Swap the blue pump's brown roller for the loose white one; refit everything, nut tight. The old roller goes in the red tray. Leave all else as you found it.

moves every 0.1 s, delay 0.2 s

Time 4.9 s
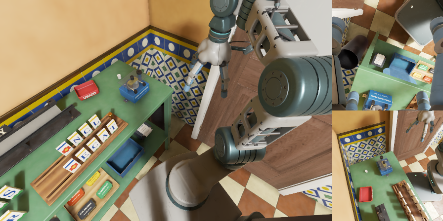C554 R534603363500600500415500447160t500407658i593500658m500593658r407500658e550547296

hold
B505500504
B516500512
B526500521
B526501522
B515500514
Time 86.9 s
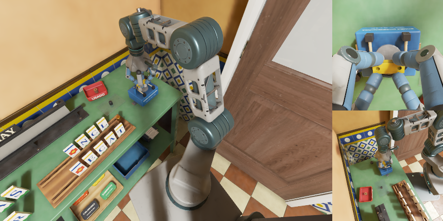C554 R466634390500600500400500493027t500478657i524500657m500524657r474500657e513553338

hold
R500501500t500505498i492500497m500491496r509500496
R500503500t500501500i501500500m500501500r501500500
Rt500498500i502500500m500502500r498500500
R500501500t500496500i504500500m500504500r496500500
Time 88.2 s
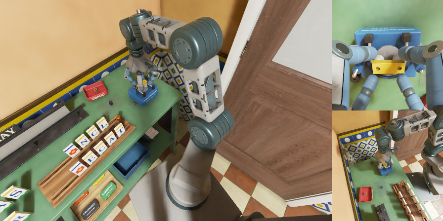C554 R466635390500600500400500493053t500464657i535500657m500536657r464500657e513553338

R486478495i500500501r501500500
R473484490t500504500i496500500m500496500r505500500
R461492485t500504500m500496500
R454501483500499500500i495500500
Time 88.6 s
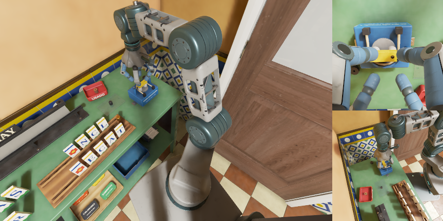C554 R462626389500600500400500493048t500466657i533500657m500533657r467500657e512552337

R453507482t500504500i496500500m500496500r504500500
R453511482500499500500t500501500i499500500m500499500
R454514483t500505498i492500497m500492497r509500497
R458522485500499501500t500501500i499500500m500499500r501500500
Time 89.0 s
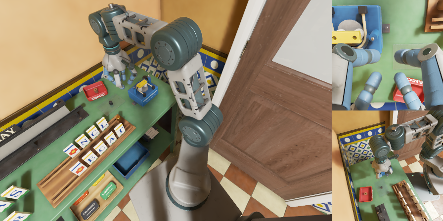C554 R443627381500600500400500492037t500472657i527500657m500528657r473500657e501554338

R465529487500499501500t500504498i493500497m500493497r507500497e476513504
R478533491t500507497i489500495m500489495r511500495
R489531495t500498501i502500501m500502501r499500501
R496525499t500500501i498500500m500499500r502500500
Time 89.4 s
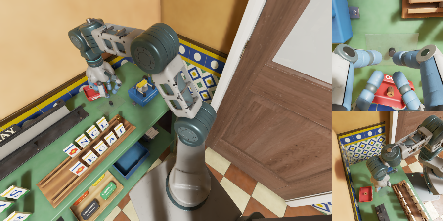C554 R427637375500600500400500491029t500475656i523500656m500523655r479500656e489558339

R499517500t500495503i508500504m500508504r491500504
R501509500500499500500t500500501i500500501m500501501r498500501
Rt500499501i504500502m500503502r494500502
hold
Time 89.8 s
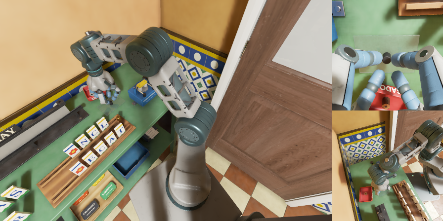C554 R425647375500600500400500491030t500475657i522500656m500523656r479500656e485561340

Ri503500501
hold
R500504500
R500510500
R500514500
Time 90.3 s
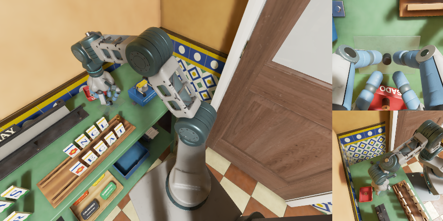C554 R425647375500600500401500490032t500474657i525500657m500525657r475500657e485561340

R500514500
R501512500
R500509500500501500500t500502500i498500500m500498500r502500500
Rt500505500i495500500m500496500r505500500
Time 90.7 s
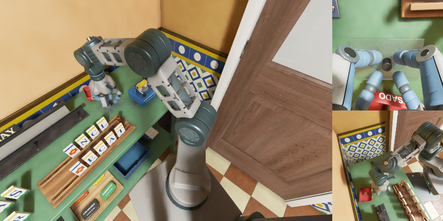C554 R425653375500600500401500490032t500474657i525500657m500525657r475500657e484562341

R500502500500499500500
Rt500505500i495500500m500496500r505500500
Rt500505500i495500500m500496500r505500500
Rt500505500i495500500m500496500r505500500
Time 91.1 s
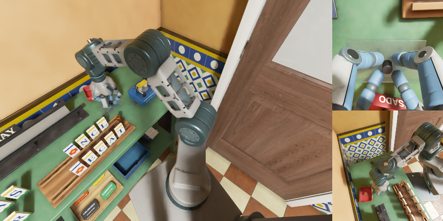C554 R425654375500600500401500490024t500479657i521500657m500522657r479500657e483563342

Rt500505500i495500500m500496500r505500500
Rt500505500i495500500m500496500r505500500
Rt500499500i501500500m500496500r499500500
Rt500502499i498500499m500499500r502500499
R499501500t500509495i487500493m500488494r513500493
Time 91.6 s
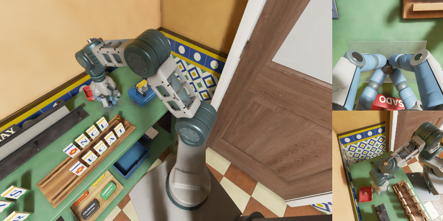C554 R425654375500600500401500490014t500484658i516500658m500517657r484500658e483562342

R500494500t500517491i476500486m500479487r524500486
R500483500t500521488i470500481m500472482r530500481
R502467501
R506456502t500519489i472500482r528500482
R513449505
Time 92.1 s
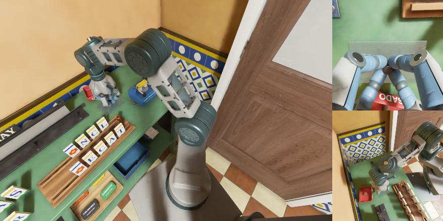C554 R425651375500600500401500490010t500486657i515500657m500515657r485500657e484562341

R522449508
R532455512500501500500
R540464515
R548474518
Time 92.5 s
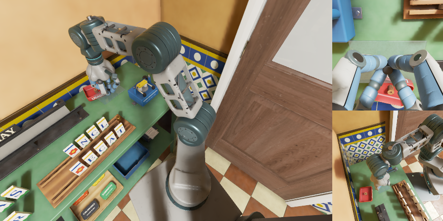C554 R430631377500600500401500489010t500486657i515500657m500515657r485500657e491556338

R551484519
R552493519e532498499
R548500518
R537508513
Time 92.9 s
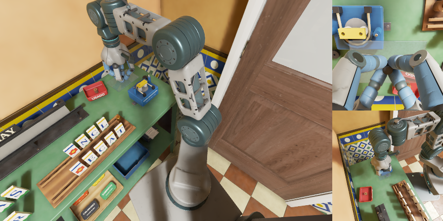C554 R449619384499600500400499490010t500486657i515500657m500515657r485500657e504552337

R522514508
R510514503
R503511501
hold
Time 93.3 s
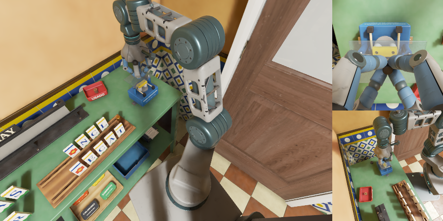C554 R465622390500600500400500490010t500486657i515500657m500515657r485500657e514552336

hold
hold
R501501501
R500503501
R500504501500499500500
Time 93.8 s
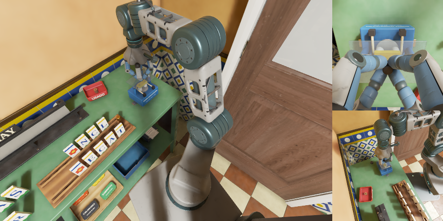C554 R466624390500600500400500490010t500486657i515500657m500515657r485500657e514552336

R500504500
R500504500500500500500
R500504500
R500504500
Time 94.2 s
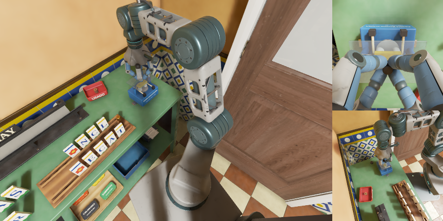C554 R466626390500600500401500489010t500486657i515500657m500515657r485500657e514552337

R500504500
R500504500
R500504500
R500503500
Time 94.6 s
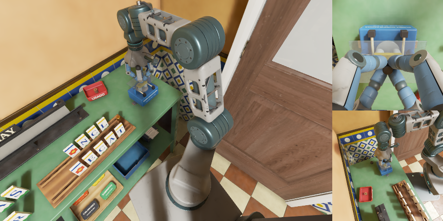C554 R466628390500600500401500490010t500486657i515500657m500515657r485500657e513552337

hold
hold
hold
R500502500
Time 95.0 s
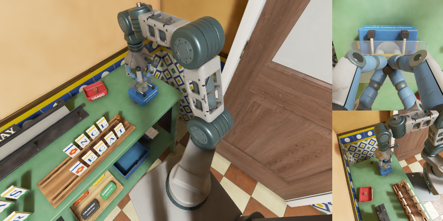C554 R466629390500600500401500490010t500486657i515500657m500515657r485500657e513553337

R500504500t500514492i478499487m500479487r522499487
Rt500505497i492500496m500493496r508500496
R500502499t500499500i501500500m500501500r499500500
Rt500497500i503500500m500503500r497500500
R500501500t500495500i505500500m500505500r495500500
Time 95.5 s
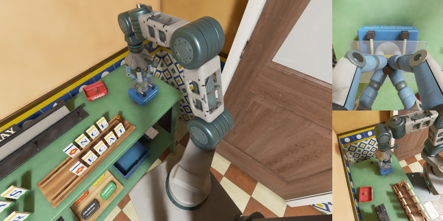C554 R466630390500600500401500490011t500485657i515500657m500515657r485500657e513553337

Rt500492500i508500500m500508500r492500500
Rt500492500i509500500m500508500r491500500
Rt500493501i508500501m500508501r492500501
R500498500t500495501i506500501r494500501
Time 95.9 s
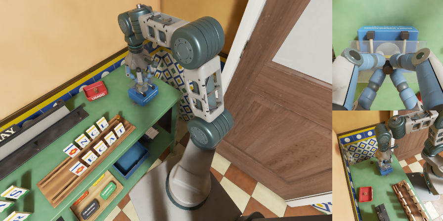C554 R466630390500600500401500490020t500480657i519500657m500520657r481500657e513553337

R500492500
R500484503500498500500t500497500i503500500m500502500r497500500
R500477508500494500500m500502500r497500500
R499478517500489500500t500497500i503500500m500503500r497500500
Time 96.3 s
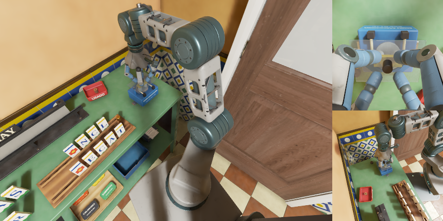C554 R466629390500600500401500490035t500473658i527500658m500527657r473500658e513552337

R499486527500485500500t500497500i503500500m500503500r497500500
R498496533500483500500
R498503534500483500500
R498507532500483500500
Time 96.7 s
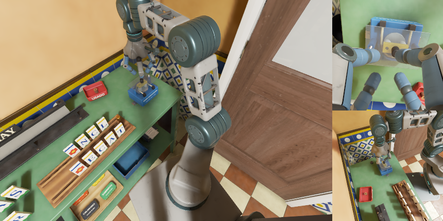C554 R465621397500600500403500475041t500470658i530500658m500530658r470500658e511554341

R499510530500482500500
R499515528501482500500
R499520525501482500500
R499525520501483500500
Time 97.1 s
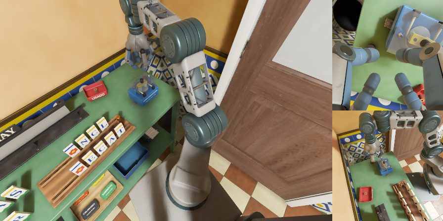C554 R465623410500600499412500452043t500469658i531500657m500531657r469500658e505559351

R499530516501483500500
R499532512501483500500
R500534508500485500500
R500530504500489500500e501512506
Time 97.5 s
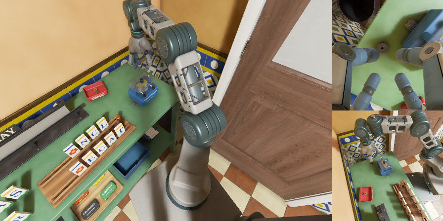C554 R464633419500600500428500431043t500469658i531500657m500531657r469500658e502565358

R500523501
R500514500501498501500
hold
hold
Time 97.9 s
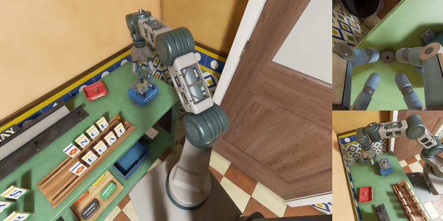C554 R464646422500600500440500420043t500469658i531500657m500531657r469500658e501570361

hold
hold
R500506500
R500512500
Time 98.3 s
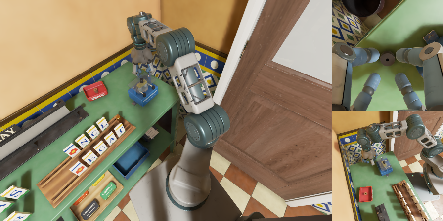C554 R464647422500600500441500420043t500469658i531500657m500531657r469500658e502570361

R500515500
R500514500
R500510500
R500507499500501500500t500505500i495500500m500495500r505500500
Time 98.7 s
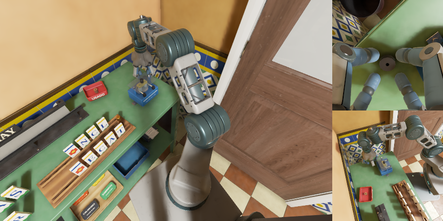C554 R464652422500600500441500420043t500469658i531500657m500531657r469500658e502571362

R500504500
R500502500500499500500t500505500i495500500m500495500r505500500
Rt500505500i495500500m500495500r505500500
Rt500505500i495500500m500495500r505500500
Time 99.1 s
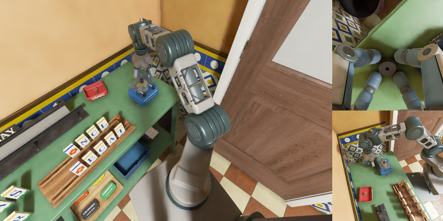C554 R464655422500600500440500420035t500473658i527500657m500527657r473500658e501572362

Rt500505500i495500500m500495500r505500500
Rt500505500i495500500m500495500r505500500
Rt500505500i495500500m500495500r505500500
Rt500501500i499500500m500499500r501500500
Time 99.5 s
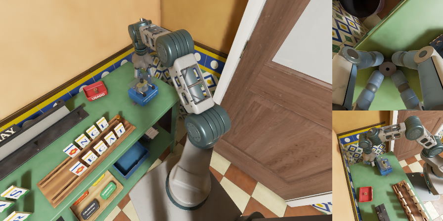C554 R464655422500600500441500419025t500478658i522500658m500522658r478500658e501572362

Rt500507496i489500494m500488494r512500494
R500498500t500515491i478500487m500477487r522500487
R500491500t500520489i471500482m500470482r529500482
R500479500500497500500
R500469499500492500500t500518490
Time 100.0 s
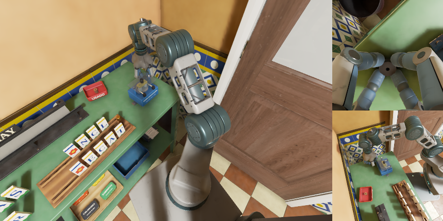C554 R464654422500600500441500419021t500480657i520500657m500520657r480500657e502572362

R501464498500486500500
R502464496500483500500
R502467494500481500500
R503470492500480500500
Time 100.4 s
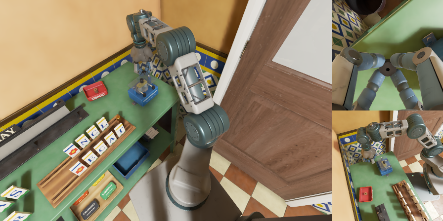C554 R465643421500600500450500413020t500481656i519500657m500520657r481500657e502569360

R504473490500480499500
R505475487499481499500
R506478483499481500500
R509482480500481500500
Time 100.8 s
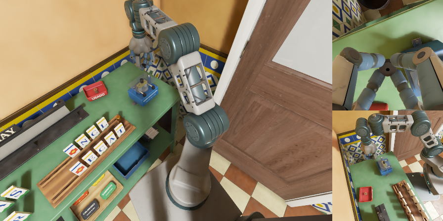C554 R466630418500600501476500403020t500481656i519500657m500520657r481500657e504564356

R511485476500481500500
R511489473500480500500
R511497473499482500500
R510506477499485500500
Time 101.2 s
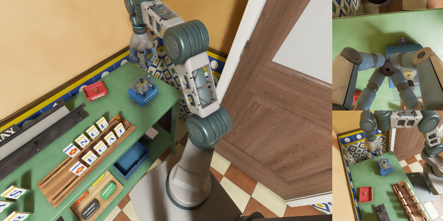C554 R469622410500600501504501400020t500481656i519500657m500520657r481500657e509559349

R506511484499489500500
R503512492500494500500
R501509498500497500500
hold
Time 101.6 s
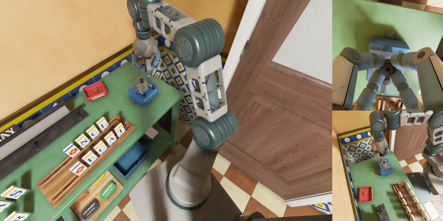C554 R473623400500600500527500404019t500481656i519500657m500520657r481500657e515555342

R500501500
hold
R500500500
hold
R500501501t500517491m500471481
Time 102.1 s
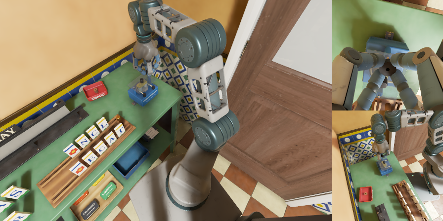C554 R473626400500600500529500404019t500481656i519500657m500520657r481500657e516555342

R500503500
R500504500e501504501
R500505500
R501505500
R500505500
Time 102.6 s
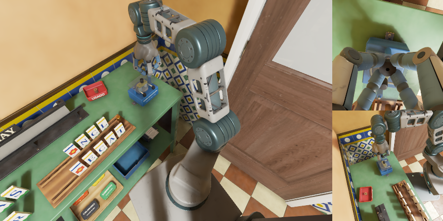C554 R473627400500600500529500404019t500481656i519500657m500519657r481500657e516556342

R500505500
R500505500
hold
hold
